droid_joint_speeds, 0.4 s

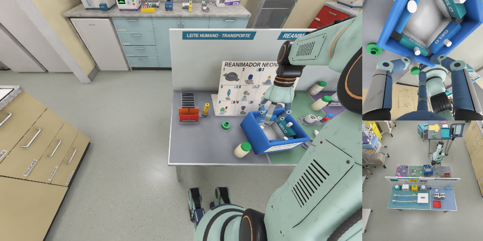R joints 23 13 95 -7 81 145, 340 -191 168, -37 -5 -93, -90 -24 37, 39, tips 0 -27 146, 24 14 147, -24 14 147. Torso joints 174. Base. Head -3 55. Camera 51 206 593, 57 -3 -82, -5 -100 0

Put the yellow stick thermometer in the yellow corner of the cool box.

[-0.50, -0.01, -0.10, 0.18, -0.18, -0.01, 0.72, 0.000, 0.000, 0.000, 0.000, 0.000, 0.000, 0.000, 0.000, 0.000, 0.000, 0.000, 0.000, 0.000, 0.00, 0.00]
